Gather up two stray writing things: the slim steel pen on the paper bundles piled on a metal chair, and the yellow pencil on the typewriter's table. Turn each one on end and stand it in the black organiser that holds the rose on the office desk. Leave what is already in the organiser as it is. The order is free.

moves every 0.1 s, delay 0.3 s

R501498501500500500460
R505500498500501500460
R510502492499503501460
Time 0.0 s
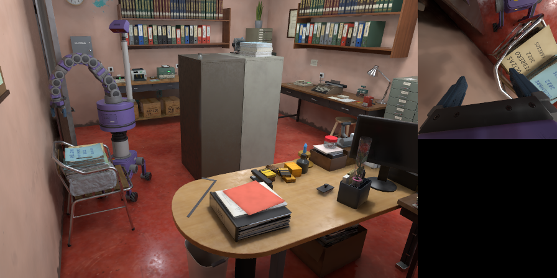C522 R181680825500600501599500487094e207568848

R520505482498507502460
R532509470497510503460
R538511463496512503463
R540511460495513504500
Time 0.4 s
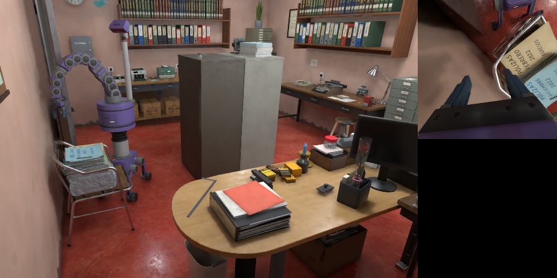C522 R184681822499600500599501483069e209568847

R539510461495514504500
R539510461495514503500
R539511462495513503500
R539511461495513503500
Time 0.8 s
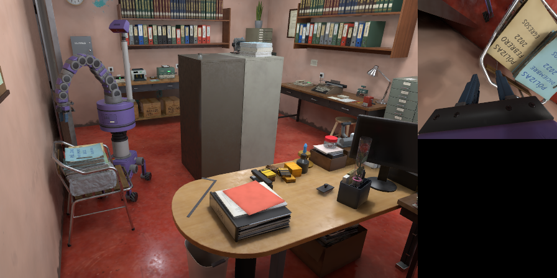C522 R200687807493600495594505465033e223571834

R539510461495513504500
R539510461494514504500
R539510461494514503500
R539510462495513503500
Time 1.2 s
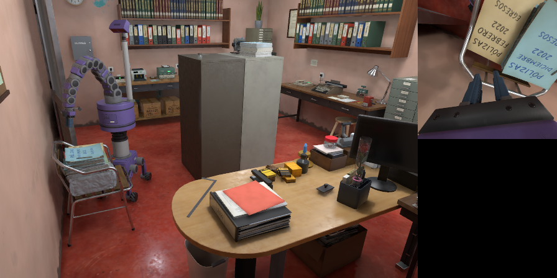C522 R216692791487599492584507447028e242577821

R539511461495513503500
R538510461495513503500
R539511463495513503500
R539512464495513503500e514526487
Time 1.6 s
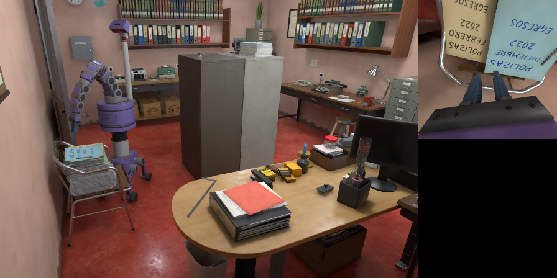C522 R233698774478597488571508430028e265587812

R538511462495513502500e505522478
R537511460495513502500e505523471
R535510460494514503500e510525471
R535510462494514503500e515529469
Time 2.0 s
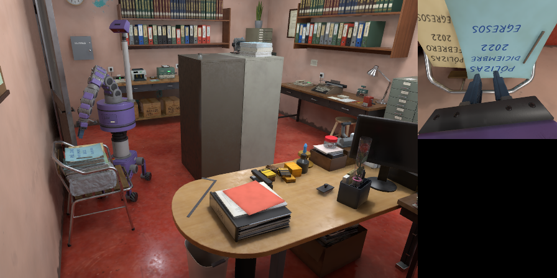C522 R251703758470595488556507417028e277599809

R533513464494513503500e519534471
R529518467495511503500e523539473
R521524476496509503500e519543479
R509529488497505502500e510539488
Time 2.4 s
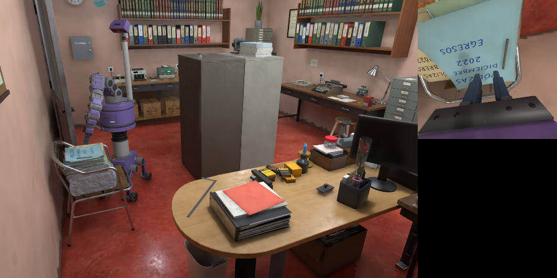C522 R269710740463592488536503407028e284614793

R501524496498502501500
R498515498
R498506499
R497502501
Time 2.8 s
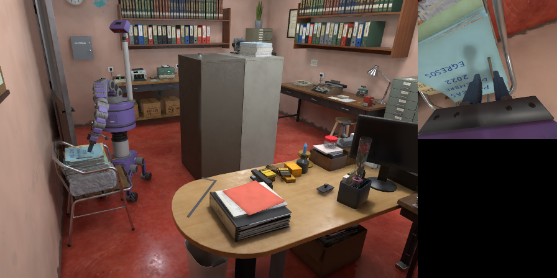C522 R276721733460591490527501404028e290627788

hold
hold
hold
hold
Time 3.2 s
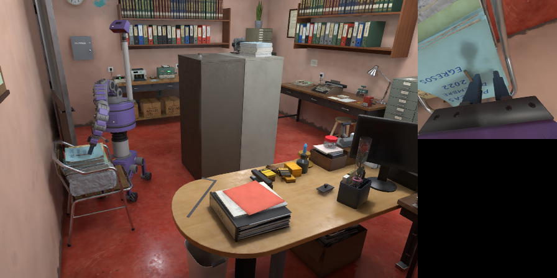C522 R275724733459591489527500404028e290631787

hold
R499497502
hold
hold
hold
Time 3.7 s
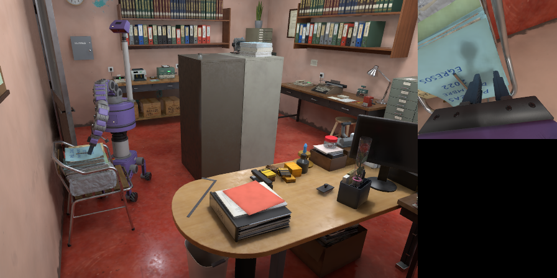C522 R275724733459591488527500404028e290631787

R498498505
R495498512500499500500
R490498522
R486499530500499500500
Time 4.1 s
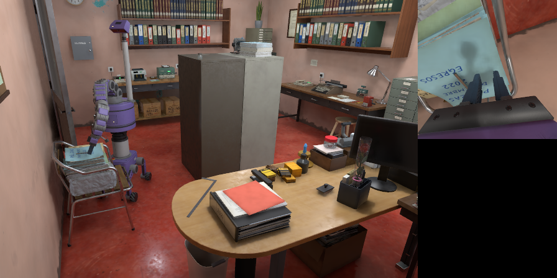C522 R275724733459591489527500404028e290631787

R485500532500499500500
R487499528500499500500
R491499521
R495498511
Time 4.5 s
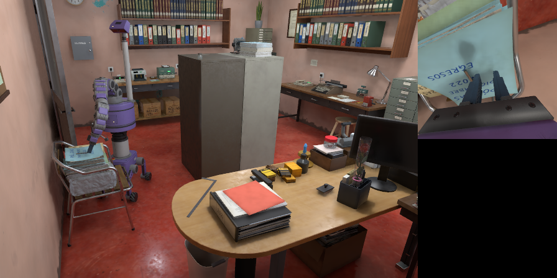C522 R271724742459590487529500404028e289623791

R497500507501500500500
hold
hold
R500498500
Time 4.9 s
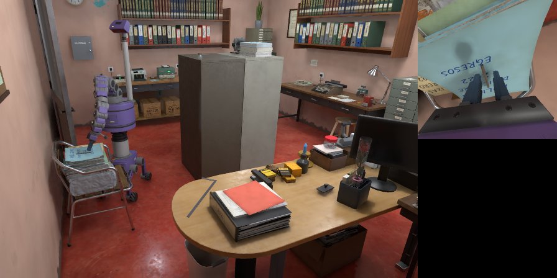C522 R267724750459590487530499405028e290618795

hold
hold
R499500501
R498501501
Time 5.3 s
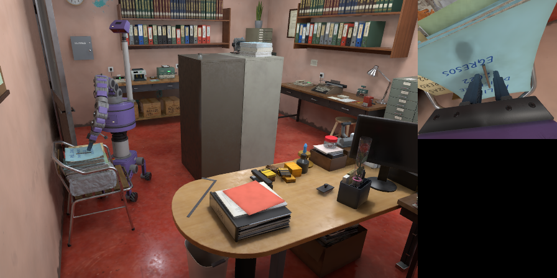C522 R267724751459590487530500405028e290618795

R498503502
R498503502
R498503502500501499500
R498503502
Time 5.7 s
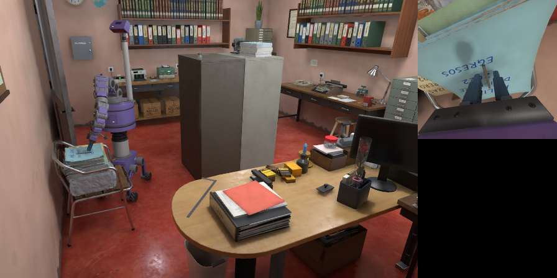C522 R266725751459590487530500405028e289619795

R498503502
R498503502
R498503501500501500500
R498503501
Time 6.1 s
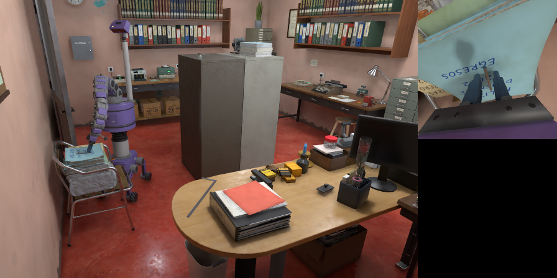C522 R266727751460591488529500404028e288620794

R499502501
R499502501
R499503500
R499503501
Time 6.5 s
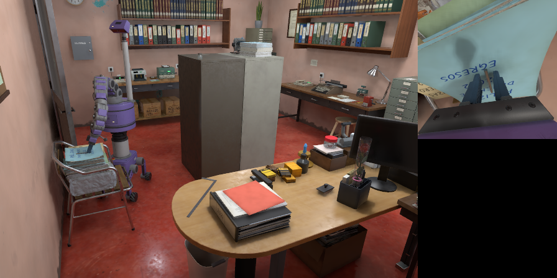C522 R265729752460591489528500404028e288622794

R499498501
hold
R500499501
hold
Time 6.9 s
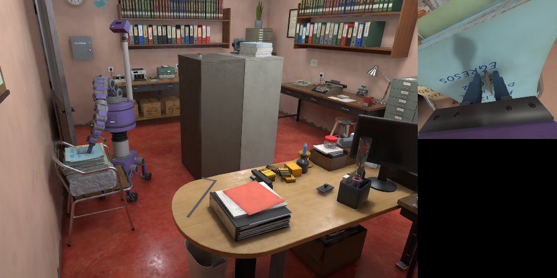C522 R265730751460591489528500404028e287623794

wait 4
R499498501500500500472
hold
hold
hold
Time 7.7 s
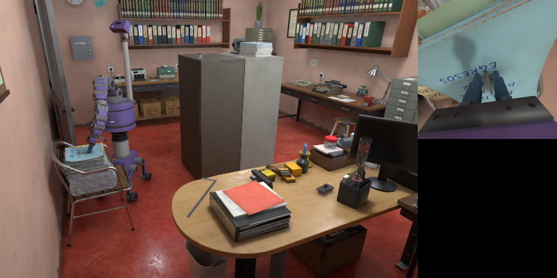C522 R265730752460591488528500404026e288623794

hold
hold
hold
hold
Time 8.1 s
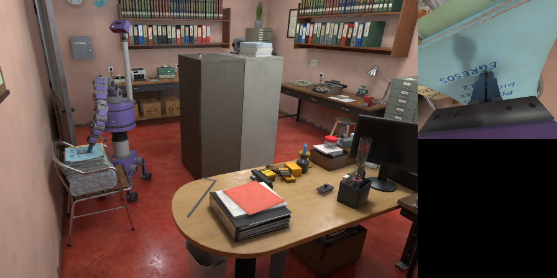C522 R265730752460591489528500404007e288623794

R500491501
R500482501
R499467502499501498500
R498457504498503496500
R497456508497505491500
R495463512497508487500
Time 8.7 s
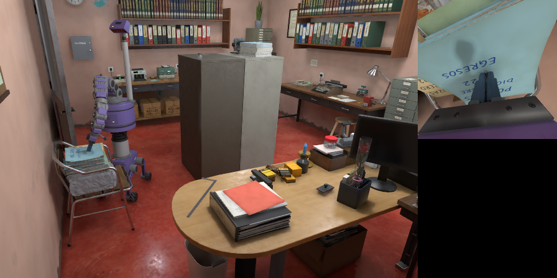C522 R265725752460591488528500404007e288620794

R494469513496510484500
R494474513495510484500
R494474513495509484500
R494474512495509484500
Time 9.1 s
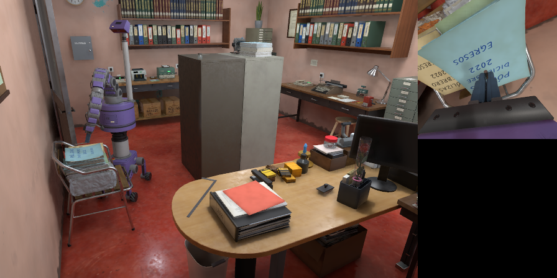C522 R264708755473595486519491402007e285601799

R493474513495509484500
R494475512495509484500
R494473512495510484500
R494475513496510484500
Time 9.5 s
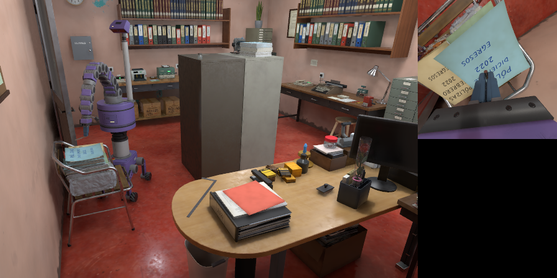C522 R261696761496598480500480402007e265584808

R493473512495509483500
R493473512495509483500
R493473512495509483500
R494473512495509484500
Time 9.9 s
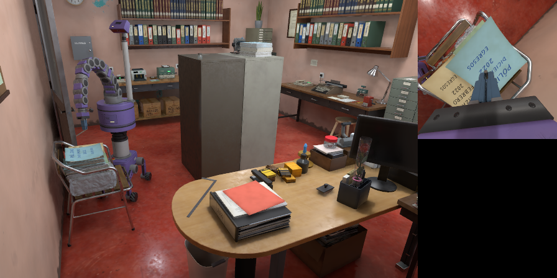C522 R259686765513595473482475405007e251578816

R493473512495509484500
R493472511495509484500
R492472511495509484500
R493473512495509483500
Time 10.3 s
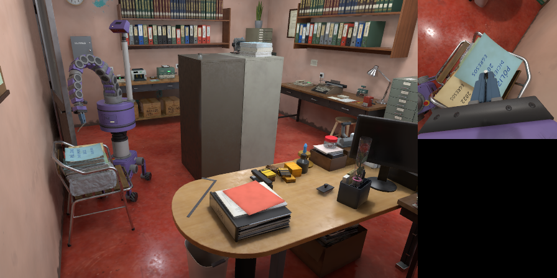C522 R257675769530588463463475411007e232574831

R493473512495509483500
R493471512494509483500
R493471512494509484500
R492472512495509484500
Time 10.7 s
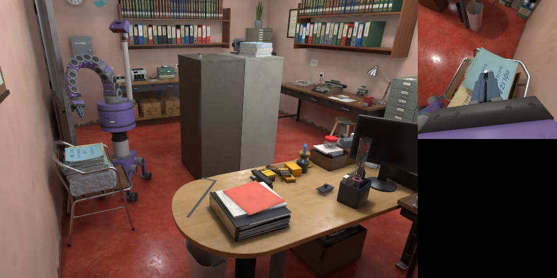C522 R254663773544575451446479419007e218575847

R493472511495509484500e484510535
R493471511494508484500e486508532
R493473510495508485500e489507528
R493477508496507488500e492507524
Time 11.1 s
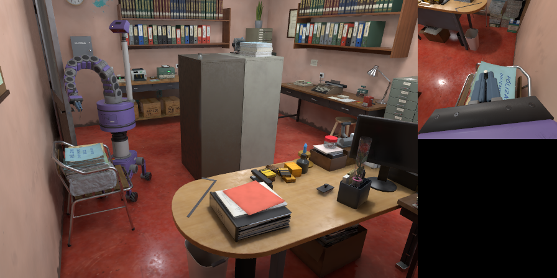C522 R250651778552560439431488429007e208579864

R496484506497505492500e495505515
R498490504498503495500e497503509
R500495503499501497500e498501503
hold
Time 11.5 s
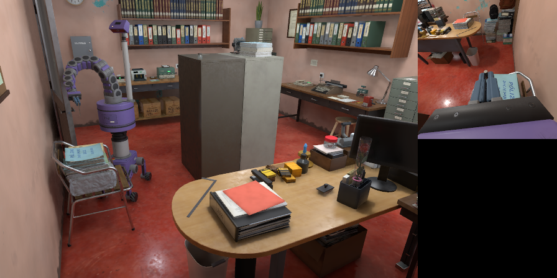C522 R247641781555545429421498438007e203582876

hold
R501498500
hold
B496503502
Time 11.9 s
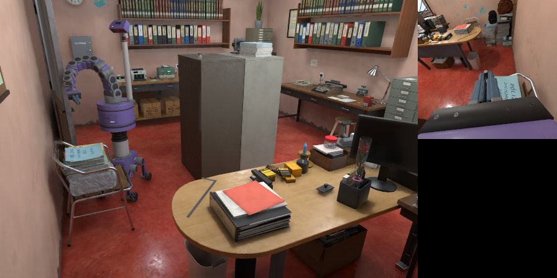C522 R247639782555542428421500439007e202583879

B489508506
B482514510
B475520513
B467525516
B461529520
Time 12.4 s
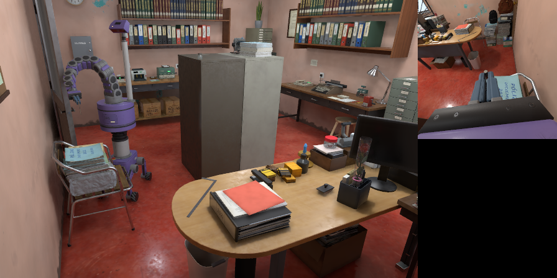C522 R249639784556542428421501439007e204583880

B456532523
R500499501 B451536525
B449538526
B446540528
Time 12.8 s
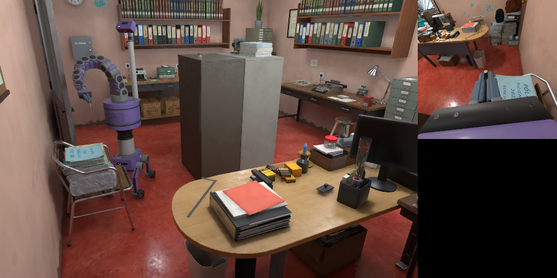C522 R268639795559542431424500435007e218582889

B444541529
B444540528
B445540528
B448538527
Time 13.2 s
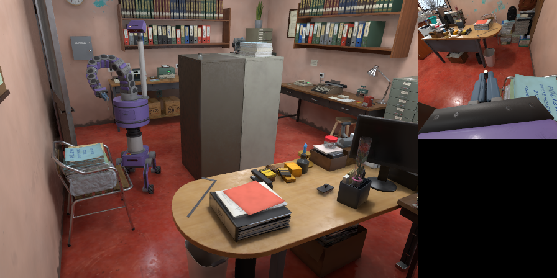C522 R296639815564542436429500429007e239583905

B451536525
B455534523
B460530521
B466525518
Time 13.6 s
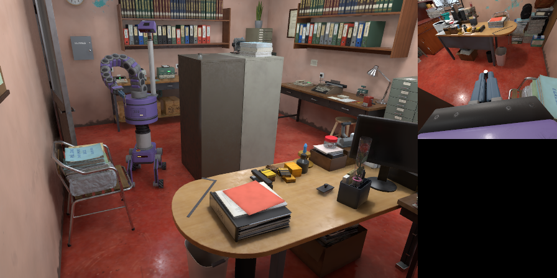C522 R325639839569542442436500424007e260583923

B472521514
B480515510
B488509506
hold
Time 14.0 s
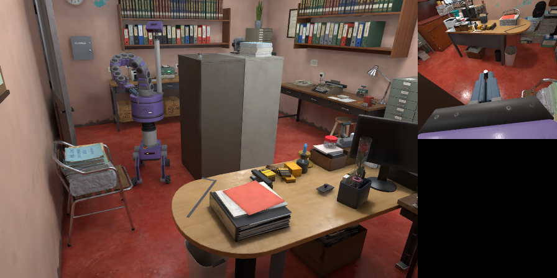C522 R345639858573542446441500420007e274583938

B502501501
B507501501
B513503502
B519504503
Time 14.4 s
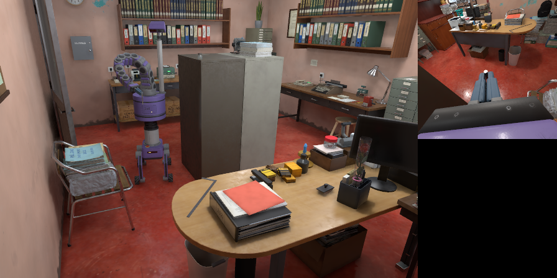C522 R351639865574542448442500418007e279583944

B524505504
B529506505
B533506505
B538507506
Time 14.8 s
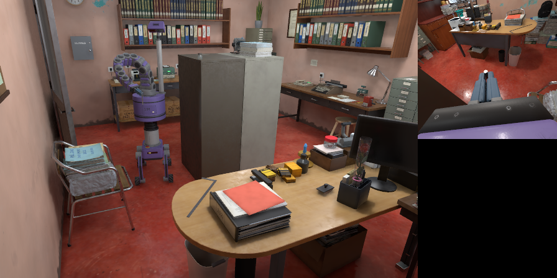C522 R353639860575542448443500418007e281583938

B543508507
B547508507
B551509508
B555511509
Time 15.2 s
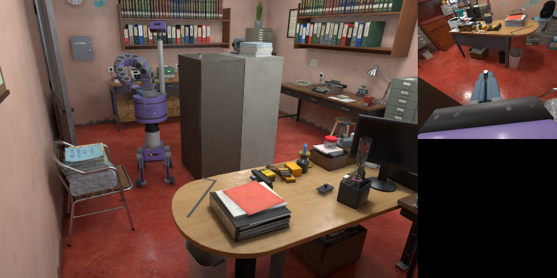C522 R361639847575542449444500417007e287583924

B558511509
B561512509
B565512510
B567513511
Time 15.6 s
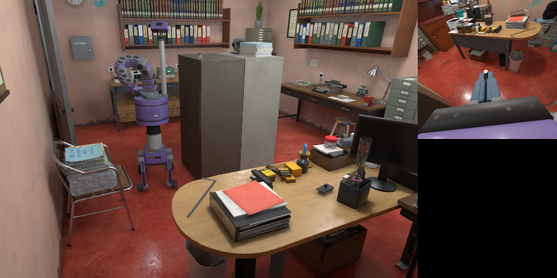C522 R372639827577542451446500416007e297583902

B568513511
B571514511
B573514511
B572514511
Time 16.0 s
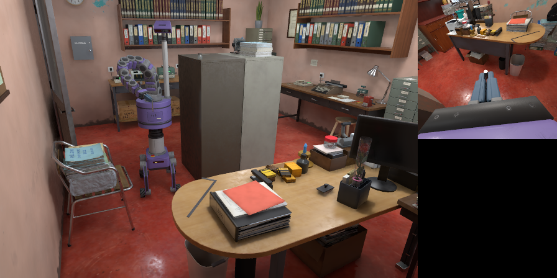C522 R388639801578542454449500414007e310583875

B573514512
B573514512
B573514512
B572514511
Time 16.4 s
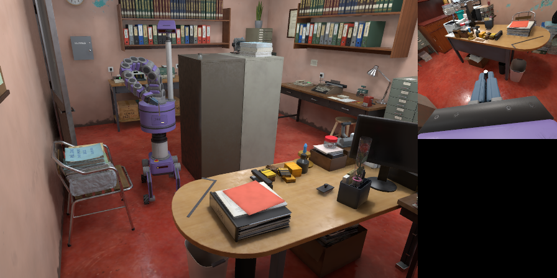C522 R406639774580542456452500412007e326583844

B571514511
B570514511
B568513511
B565512510
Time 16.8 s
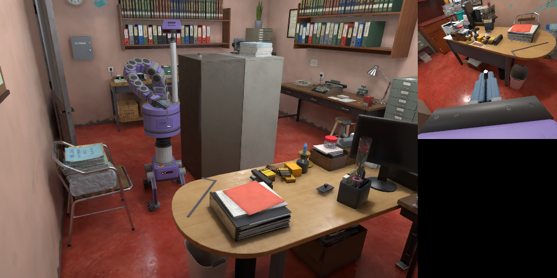C522 R425639747581542459455500411007e343583814

B563512510
B560512510
B557511509
B552510508
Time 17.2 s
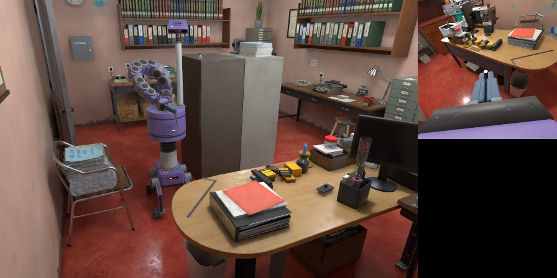C522 R444639721582542462458500409007e360583786

B549509508
B545509507
B540508506
B536507506
